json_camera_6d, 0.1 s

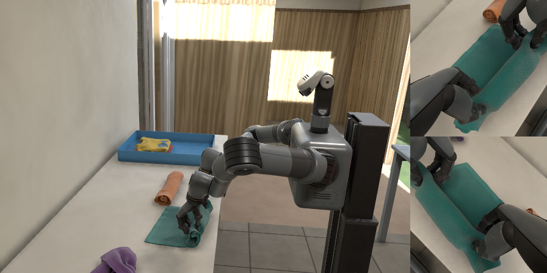R -12 302 1531, 31 92 23, -95 32 -1, 6, tips 17 39 122, 25 60 124, 6 61 124, -13 57 121. L -38 352 1370, 32 92 23, 85 -17 -49, 6, tips 17 -37 123, 25 -60 124, 6 -61 124, -13 -56 121. Base. Camera 1605, 3 -95 -30
{"right": {"position": [-0.012, 0.302, 1.531], "rotation": [0.085, 0.212, -0.973, -0.946, 0.323, -0.012], "gripper": 0.006, "thumb": [0.017, 0.039, 0.122], "index": [0.025, 0.060, 0.124], "middle": [0.006, 0.061, 0.124], "ring": [-0.013, 0.057, 0.121]}, "left": {"position": [-0.038, 0.352, 1.370], "rotation": [0.416, -0.352, 0.839, 0.852, -0.171, -0.494], "gripper": 0.006, "thumb": [0.017, -0.037, 0.123], "index": [0.025, -0.060, 0.124], "middle": [0.006, -0.061, 0.124], "ring": [-0.013, -0.056, 0.121]}, "base": [0.000, 0.000, 0.000]}

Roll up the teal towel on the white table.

{"right": {"position": [-0.014, 0.304, 1.532], "rotation": [0.074, 0.185, -0.980, -0.910, 0.414, 0.010], "gripper": 0.000, "thumb": [0.021, 0.068, 0.108], "index": [0.023, 0.043, 0.117], "middle": [0.006, 0.052, 0.120], "ring": [-0.014, 0.055, 0.121]}, "left": {"position": [-0.039, 0.354, 1.370], "rotation": [0.405, -0.377, 0.833, 0.814, -0.267, -0.517], "gripper": 0.000, "thumb": [0.022, -0.069, 0.108], "index": [0.024, -0.043, 0.117], "middle": [0.006, -0.051, 0.120], "ring": [-0.013, -0.055, 0.121]}, "base": [0.000, 0.000, 0.000]}
